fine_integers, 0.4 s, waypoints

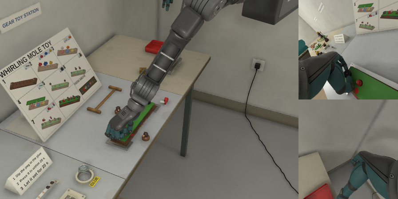R 561 25 201, -1 32 -95, 74 -64 -22, 72, tips 15 -12 123, 16 105 124, 6 44 75, -10 40 66. L 150 791 22, 1 0 -100, -27 -96 0, 10, tips 18 -29 106, 19 -65 107, 6 -43 71, -10 -41 64. Base. Camera -514 1404 862, 52 -61 -59, -75 -66 1
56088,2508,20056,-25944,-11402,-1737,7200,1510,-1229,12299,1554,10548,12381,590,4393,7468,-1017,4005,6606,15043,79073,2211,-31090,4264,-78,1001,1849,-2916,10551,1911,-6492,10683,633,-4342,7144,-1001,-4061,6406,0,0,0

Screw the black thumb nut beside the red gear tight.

56031,2528,20034,-25938,-11399,-1729,7193,1492,-1201,12307,1571,10563,12422,591,4391,7457,-1021,4020,6649,15194,79269,2417,-29236,11286,-150,0,1901,-4251,10040,1993,-5224,10163,621,-4341,6689,-1001,-4054,5925,4,-2,-6
